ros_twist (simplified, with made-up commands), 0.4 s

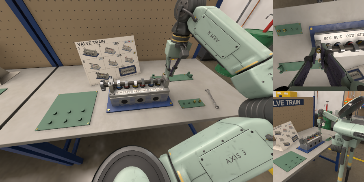R 607 -226 198, 0 0 -100, 11 99 0, 11. Base. Head -7 45. Camera 237 -10 460, 70 -9 -70, -12 -99 0

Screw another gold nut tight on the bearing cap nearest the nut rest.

twist: {linear: {x: 0.002, y: 0.001, z: -0.021}, angular: {x: 0.00, y: 0.00, z: -0.01}}
gripper: {position: 0.009}
cmd_vel: {linear: {x: 0.000, y: 0.000}, angular: {z: 0.000}}
head: {pan: 0.00, tilt: 0.00}
